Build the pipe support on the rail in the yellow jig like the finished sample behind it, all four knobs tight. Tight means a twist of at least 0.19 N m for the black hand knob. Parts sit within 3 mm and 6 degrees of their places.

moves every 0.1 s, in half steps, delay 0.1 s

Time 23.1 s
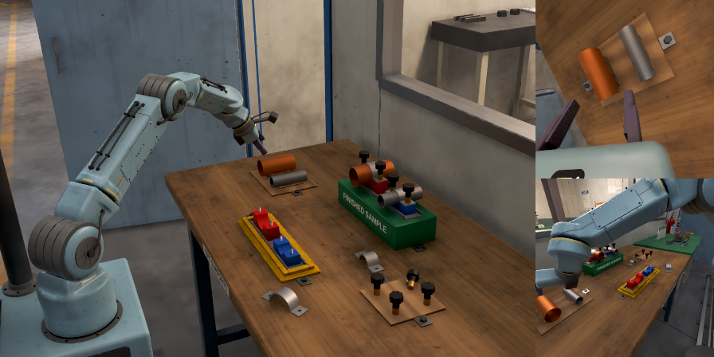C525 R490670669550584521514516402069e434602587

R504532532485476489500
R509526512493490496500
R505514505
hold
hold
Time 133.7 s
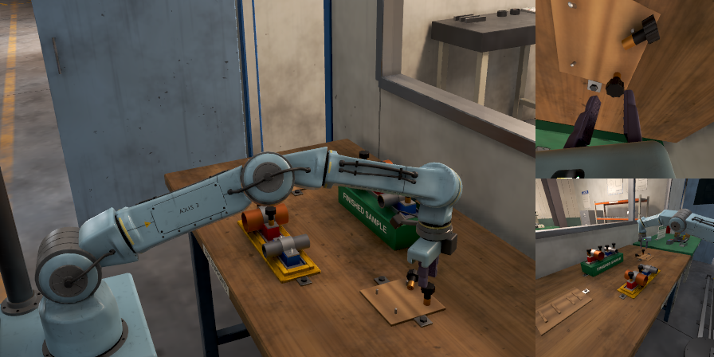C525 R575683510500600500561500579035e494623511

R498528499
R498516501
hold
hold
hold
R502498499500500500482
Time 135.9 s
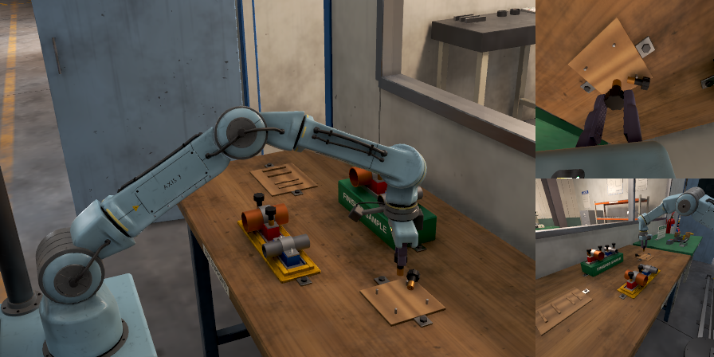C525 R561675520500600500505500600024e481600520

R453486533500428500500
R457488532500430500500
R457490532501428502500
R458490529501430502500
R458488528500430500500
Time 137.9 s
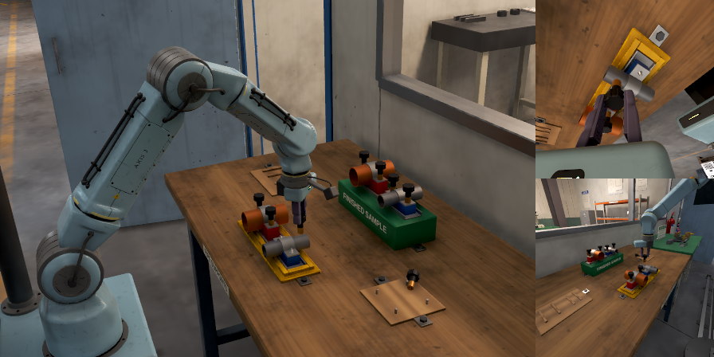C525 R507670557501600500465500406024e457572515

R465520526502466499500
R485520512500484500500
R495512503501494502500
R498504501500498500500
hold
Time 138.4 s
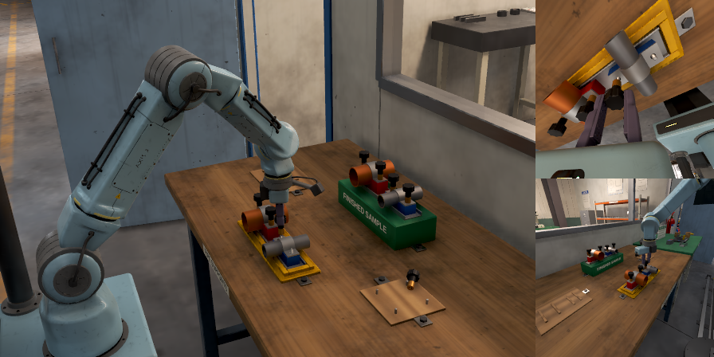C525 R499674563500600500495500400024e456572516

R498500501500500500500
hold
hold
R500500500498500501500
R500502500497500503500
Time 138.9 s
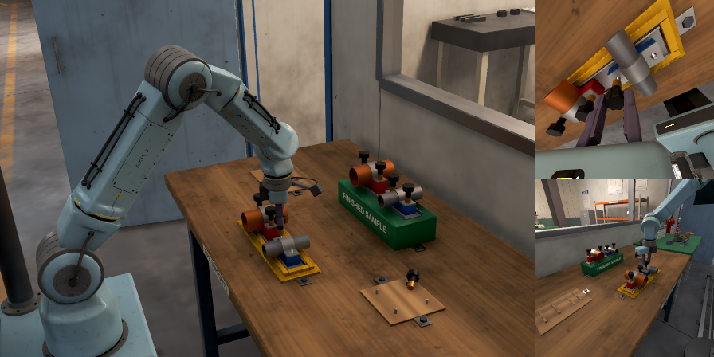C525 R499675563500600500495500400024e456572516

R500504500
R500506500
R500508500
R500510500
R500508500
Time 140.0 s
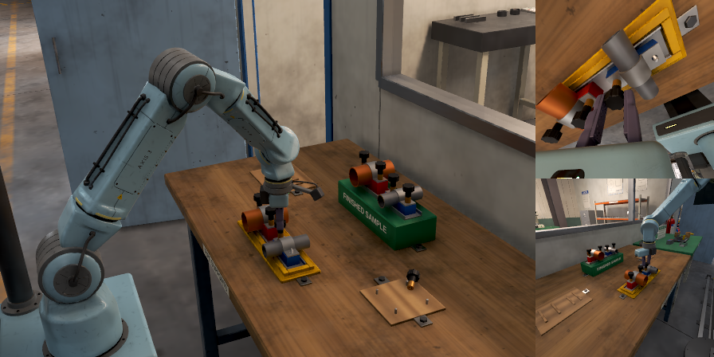C525 R499677563499600499495499400024e458573517

R492500502498582501500
R491500504500602500500e475494531
R491500506500612500500
R492500508498614501500
R494500510500612500500
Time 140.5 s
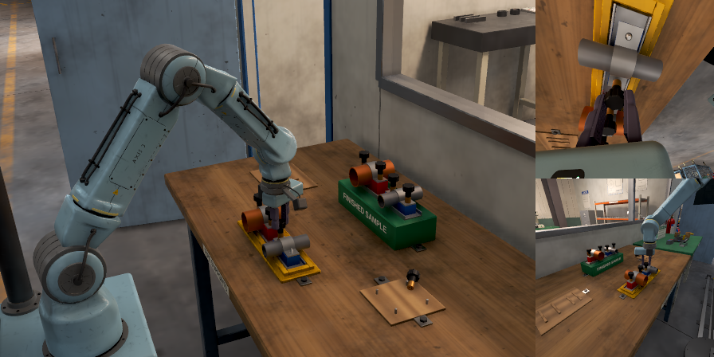C525 R496677564498600500425498434024e452572524

R497500511500612500500
R499500511500612500500
R501500512500610500500
R505500511500610500500
R507500511500612500500e476508541
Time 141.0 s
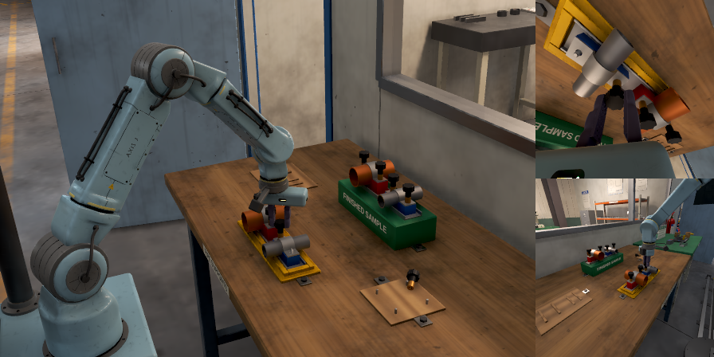C525 R496677567498600502406498534024e446572532

R508498508500612500500e474510542
R510498506500612500500
R511498503500612500500
R513498501500610500500
R512498499500612500500
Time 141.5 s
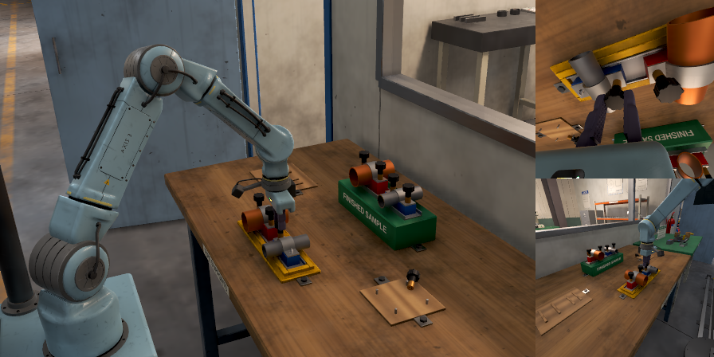C525 R498678569500600503484497599024e440575543

R514498496500614500500
R511498493500612500500
R510498491499612498500e475524546
R508498490499612498500e473528548
R505496488499612498500e475530546
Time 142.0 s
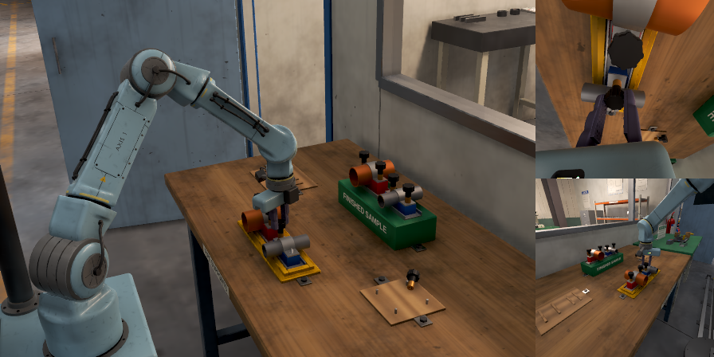C525 R501678568502600502572497570024e434580554

R503496489499612498500e476532543
R501496487499610498500e476536543
R499496488499610498500
R495496489499612498500
R493496489499612498500
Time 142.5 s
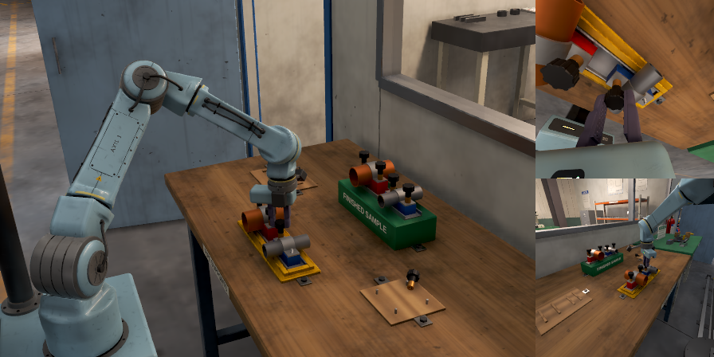C525 R502678565501600499592499460024e428590566

R491496490499612498500
R490496492499610498500
R488494495499612498500
R487494499498614499500
R488494501500608500500
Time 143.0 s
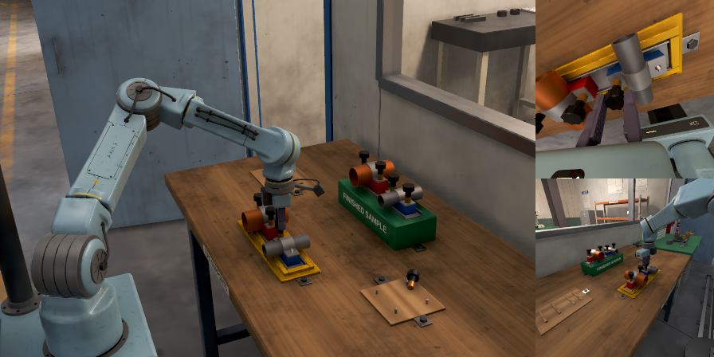C525 R499678563499600499509499400024e423603577

R490496503500590500500e486562533
R492494502500566500500e490574534
R496494501500536500500e495548520
hold
hold
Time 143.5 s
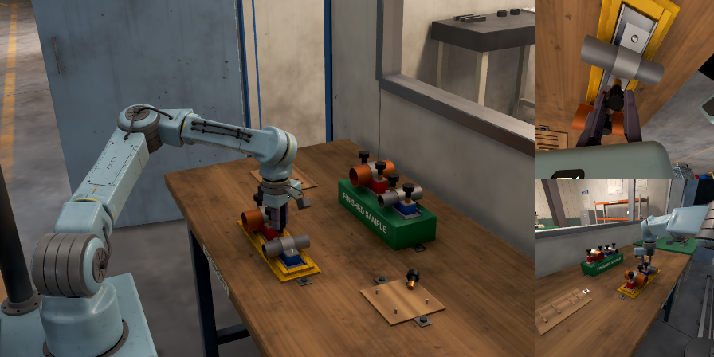C525 R497678563498600500440498420024e420619585

hold
R501494496499474498513
R504494493499444498500
R508496492498416501500
R512502491498394501500
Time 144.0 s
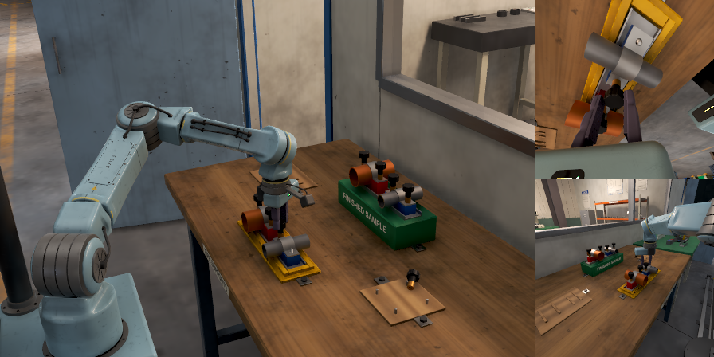C525 R497677563499600499457499410034e420616584

R515500496500388500500
R517500502500384500500
R517500508500384500500
R515500511500386500500
R511500512501386502500e522456463
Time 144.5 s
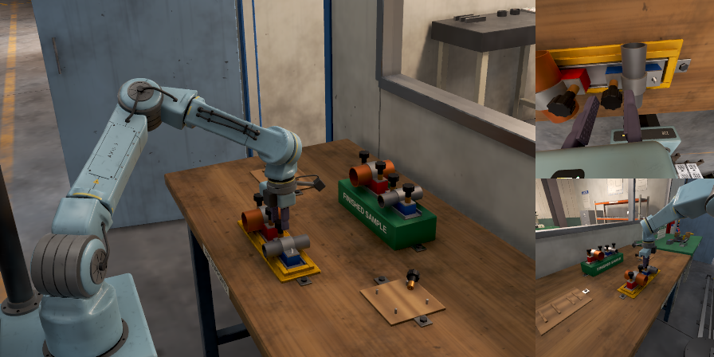C525 R501678563501600499558498418037e425600574

R508500516501384502500
R503500518500386500500
R500500516500386500500
R496500517498384501500
R494500516498386501500
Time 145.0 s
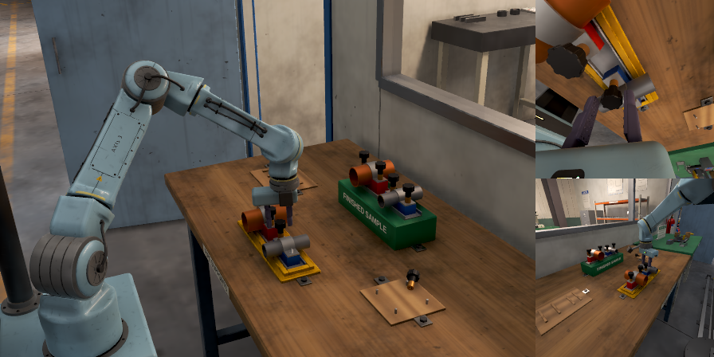C525 R503678567502600501599498513037e430588563

R489500513501386502500
R487500512501386502500e517472461
R486500508498388501500e514476465
R483500505498384501500e515476463
R484500500500384500500
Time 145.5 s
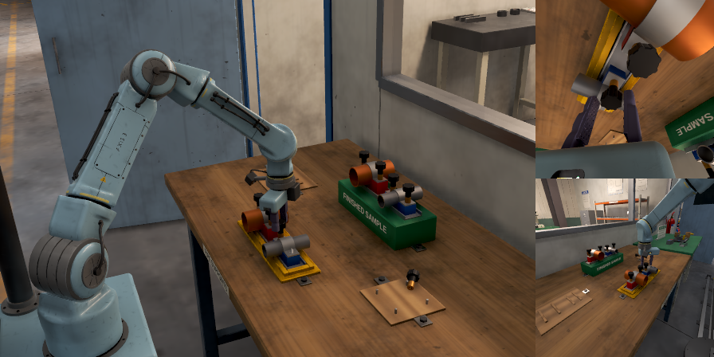C525 R500678570501600501534498594037e435580552

R483500496500386500500
R482500494498386501500
R485500489498386501500
R488500487500388500500
R492500486500386500500
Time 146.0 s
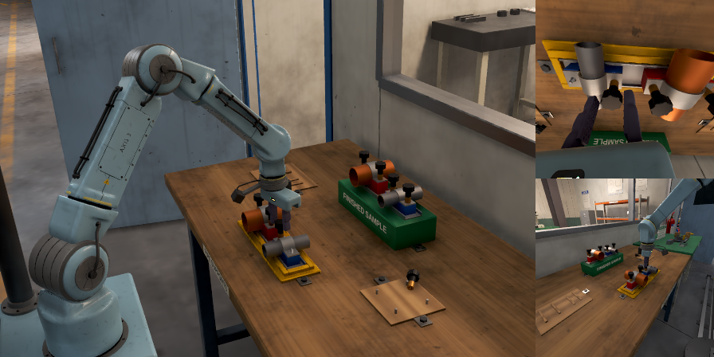C525 R495678569500600501432499573037e440574541

R494500485500384500500e518490464
R497502482498384501500
R502500483500386500500
R506500482500386500500
R511500485500386500500
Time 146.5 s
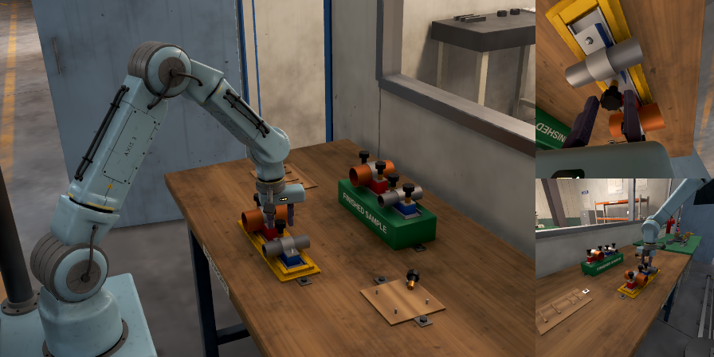C525 R494678565500600501404500473037e446571530

R513502493500390500500
R514502496500410500500
R510500499500434500500
R506498500500462500500
hold
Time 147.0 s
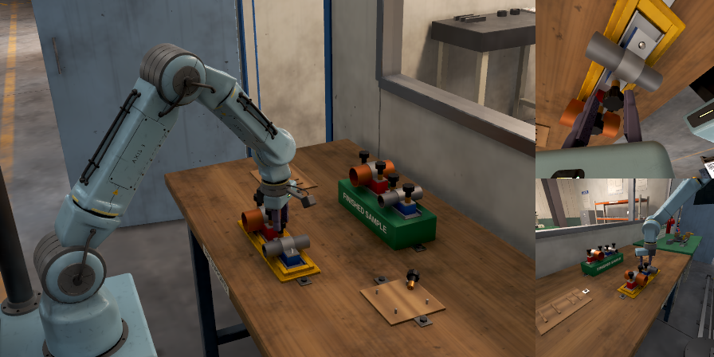C525 R497678563500600500458500409037e453572521

hold
hold
R497500503500526500480e491498513
R493500506500556500500
R492500508500584500500
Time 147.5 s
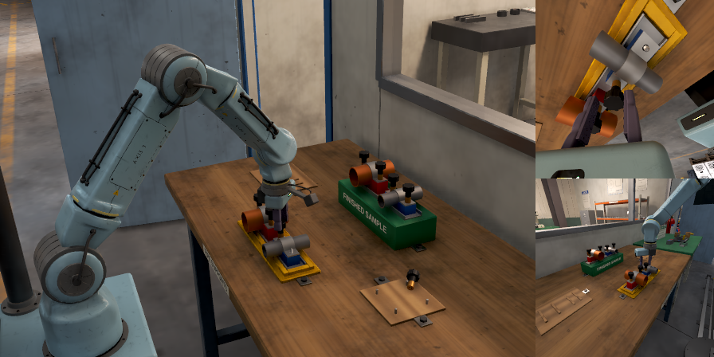C525 R498678563500600500460500408037e453572522

R494500508502604499500
R494500510500614500500
R497500511500616500500e469502541
R499500511500614500491
R501500512500616500500
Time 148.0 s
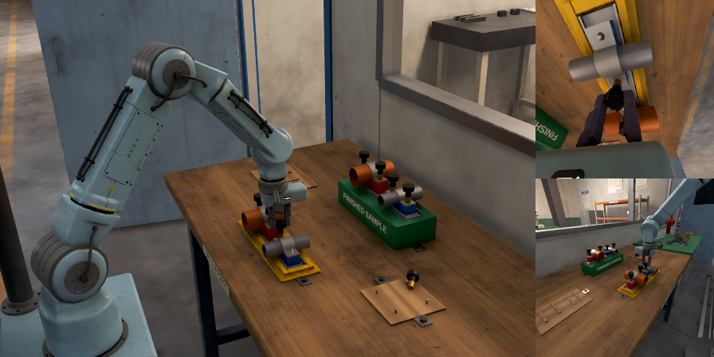C525 R496678565500600501402500479024e447572531

R503500512499616498500
R506498509500612500500
R508498508500614500500
R510498506499614498500
R512498505499616498500e477518545
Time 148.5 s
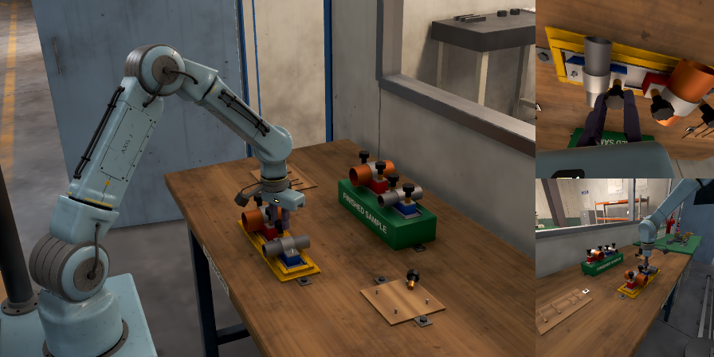C525 R497678568500600501436499577024e441574541

R513498503500616500500e477522547
R512498499500614500500
R512498497499616498500
R511498493499616498500
R510498491500612500500
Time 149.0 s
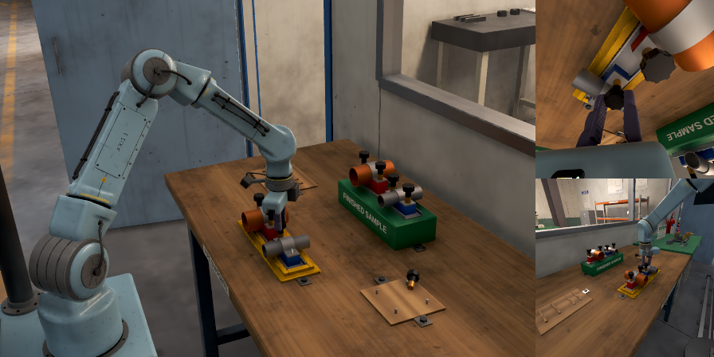C525 R500678569500600501541499591024e435580553

R508496490500612500500
R505496488500614500500e477534545
R503496487500612500500
R501496487500616500500
R497496488500614500500
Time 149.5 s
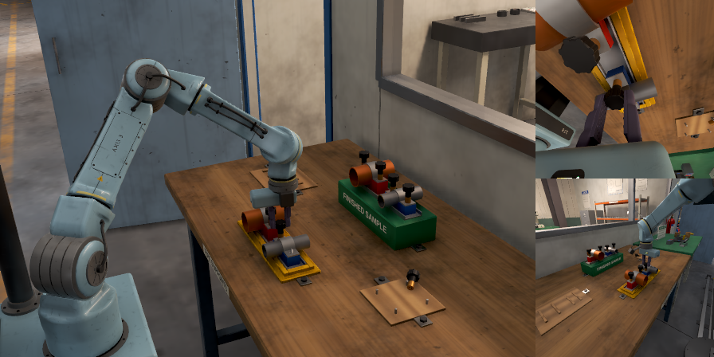C525 R502678566500600501600500507024e430589564

R495496489500612500500
R493496489500616500500
R492496492500612500500
R488494495500616500500
R486494495500616500500e475560539
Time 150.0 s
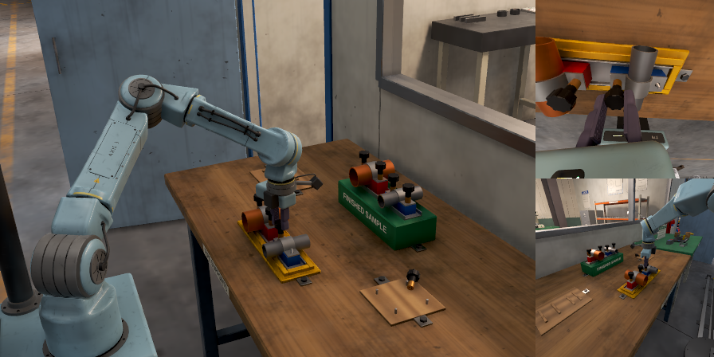C525 R500678563500600501552501415024e424601575

R487494499500612500500
R488494501500610500500
R490494503500592500500
R492494502500568500500e491548521
R496494501499538498500
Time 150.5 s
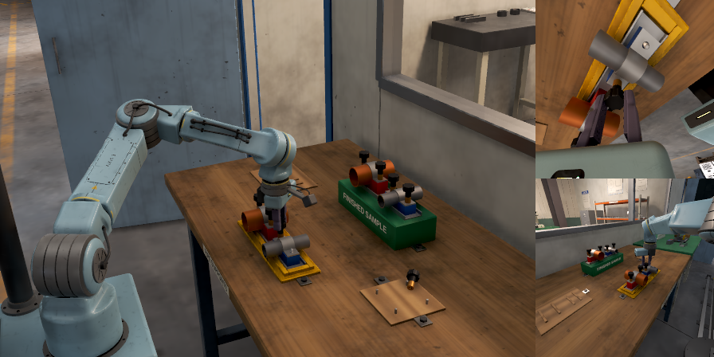C525 R497678563500600501454501411024e419617584

R498494501
R500494500500502500500
R500494500500500500500
R499494498500494500513
R501494496500472500500
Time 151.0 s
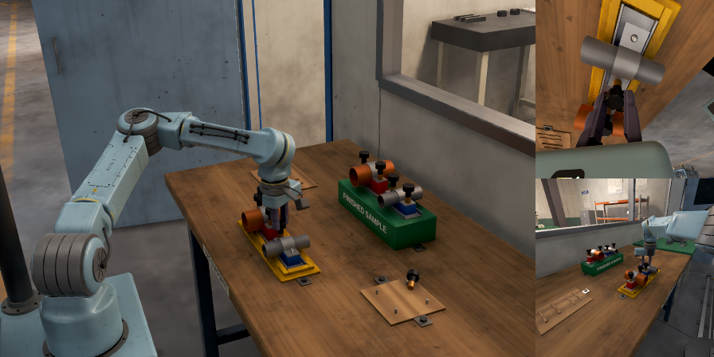C525 R497679563500600501440501420024e419621586

R503496495500446500500
R508502492500416500500
R512502491500396500500
R515500494500388500500
R517500502498386501500
